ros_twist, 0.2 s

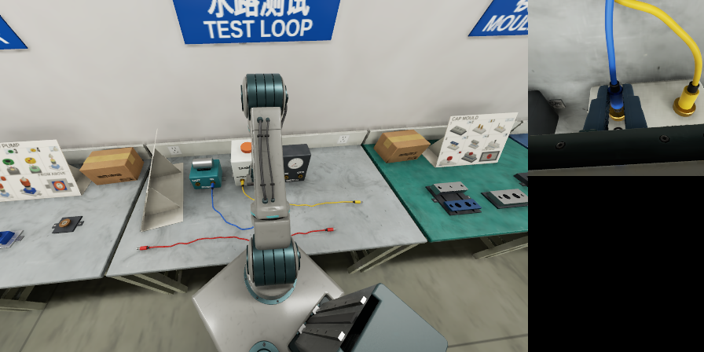R 424 -260 61, 32 -23 -92, 59 81 0, 14. Base. Head -42 50. Camera -20 99 805, 48 -43 -76, -67 -74 0

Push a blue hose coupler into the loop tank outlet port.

twist: {linear: {x: 0.019, y: -0.012, z: 0.001}, angular: {x: -0.02, y: -0.01, z: 0.00}}
gripper: {position: 0.000}
cmd_vel: {linear: {x: 0.000, y: 0.000}, angular: {z: 0.00}}
head: {pan: 0.00, tilt: 0.00}
